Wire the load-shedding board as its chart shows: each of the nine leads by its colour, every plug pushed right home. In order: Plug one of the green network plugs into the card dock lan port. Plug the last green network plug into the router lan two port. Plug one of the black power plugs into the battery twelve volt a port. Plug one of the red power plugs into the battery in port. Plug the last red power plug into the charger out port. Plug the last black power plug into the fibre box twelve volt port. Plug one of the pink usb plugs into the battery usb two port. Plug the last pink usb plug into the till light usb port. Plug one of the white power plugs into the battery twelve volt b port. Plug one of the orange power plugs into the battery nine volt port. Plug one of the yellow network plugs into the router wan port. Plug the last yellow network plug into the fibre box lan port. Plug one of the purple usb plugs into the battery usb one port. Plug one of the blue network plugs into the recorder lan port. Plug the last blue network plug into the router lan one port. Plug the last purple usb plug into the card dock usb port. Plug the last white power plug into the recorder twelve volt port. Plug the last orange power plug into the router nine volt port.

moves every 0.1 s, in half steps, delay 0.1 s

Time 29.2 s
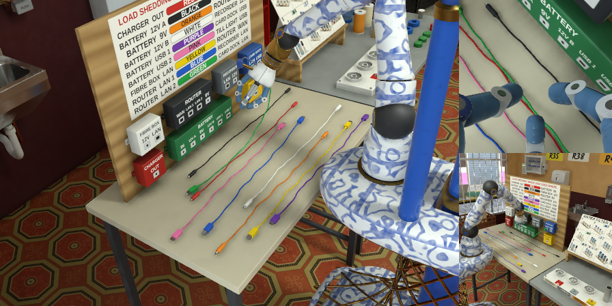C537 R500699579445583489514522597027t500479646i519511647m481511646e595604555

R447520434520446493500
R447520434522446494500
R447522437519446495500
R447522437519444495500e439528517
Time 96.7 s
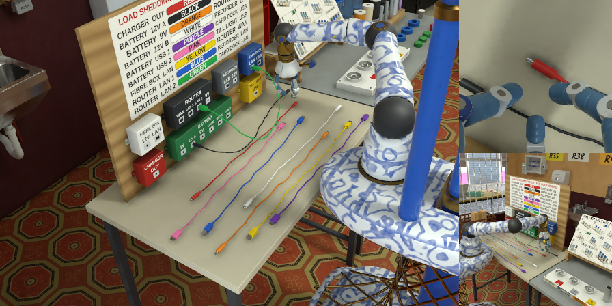C537 R544727644510598515443518420028t500478647i519511646m481511647e609658597

hold
hold
R500500497t500503500i498499500m502499500
R502502497t500504498i496497498m505497498
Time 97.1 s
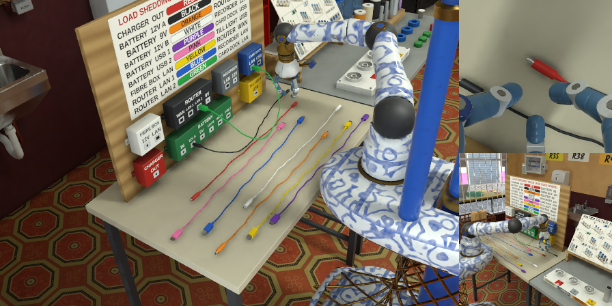C537 R544727644510598515443518420028t500478647i519511646m481511647e609658597

R504504498t500517492i480488489m521488488
R504508498t500502500i498498500m502499500e506510502
R502508497t500509496i488493494m512493494
R505508496t500493505i508505506m491505506
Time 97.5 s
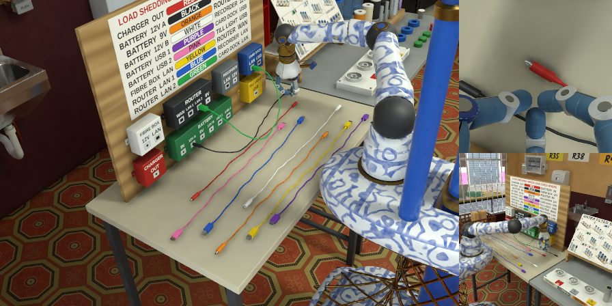C537 R544728643510598515443518420002t500489642i508504641m493504641e610658597

R505508496t500495503
R505508496500498500500
R505508496
R505508496
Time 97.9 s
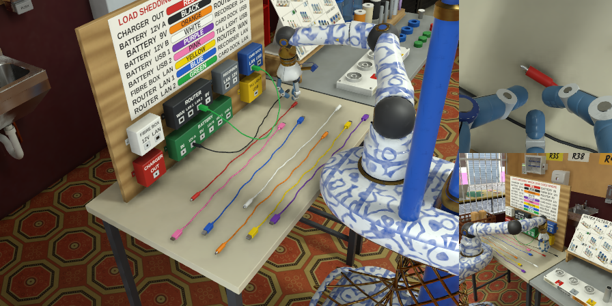C537 R545730643510598515444518419017t500483647i514508646m486508646e612659597

R504508495
R502508497
R504508498
R505508496
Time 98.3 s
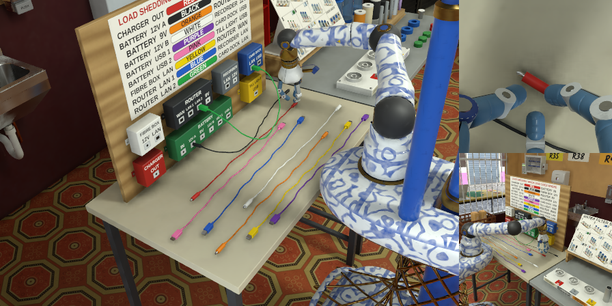C537 R546732642510598515444518419020t500482647i515509647m485509647e613660597

R504508495500500497500
R501508498
R500508500500500500500
R500508500
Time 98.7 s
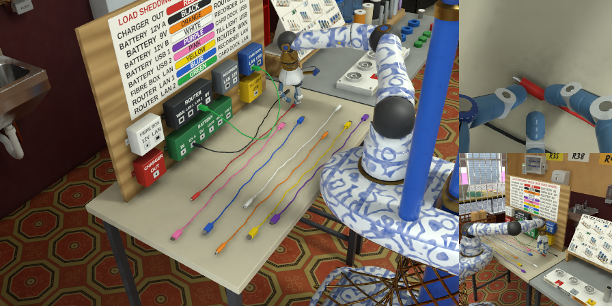C537 R547734641511598515444519419020t500482647i515509647m485509647e613660597

R500508500
R500506500
R500504500
R500504500
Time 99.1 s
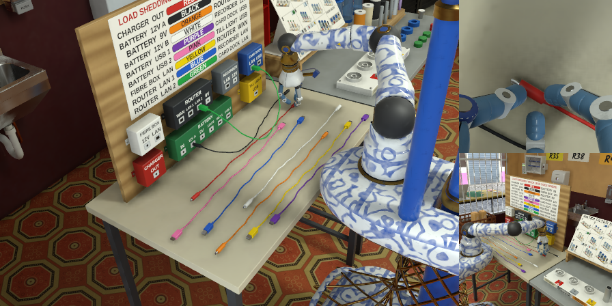C537 R547736641510598515444518419020t500482647i515509647m485509647e613661597

R499504502
R499504502
R497504500
R497504500
